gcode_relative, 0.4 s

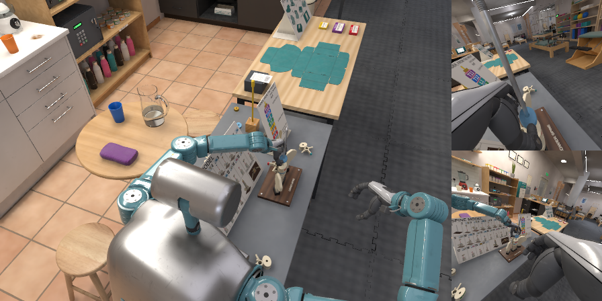R 488 -312 1117, -21 43 -88, 82 57 9, 58, tips 15 10 124, 24 83 125, 6 84 125. L 728 56 889, 12 -42 -90, -97 -26 -1, 26, tips 16 -19 107, 17 -74 108, 6 -45 63. Base. Camera -221 -384 1988, 55 44 -71, 60 -80 -4

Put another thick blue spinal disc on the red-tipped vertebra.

T1 G91 G1 X0.0 Y0.0 Z0.0 A0.0 B0.0 C0.0 S58.8
T2 G91 G1 X-1.0 Y-0.1 Z-27.3 A0.0 B0.0 C0.0 S23.4
T2 M100 (thumb) 0.0 6.1 1.6
T2 M100 (index) -0.7 -4.6 1.6
